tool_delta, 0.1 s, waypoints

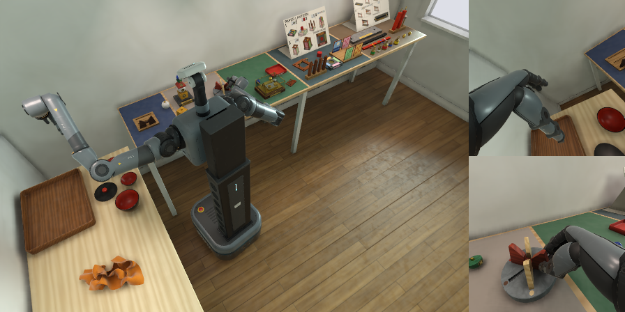R -111 1239 1653, -60 76 24, 24 -10 96, 10, tips 17 33 124, 25 60 125, 6 59 125, -14 43 56. L -876 883 933, 0 100 0, 62 0 -78, 96, tips 17 13 122, 29 -106 123, 6 -107 125, -18 -107 121. Base. Camera 1300, -4 78 63, 100 5 0

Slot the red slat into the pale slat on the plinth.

R499500502500500500507t500495500i501506500m500506500r500499502 L500500500 B500500500
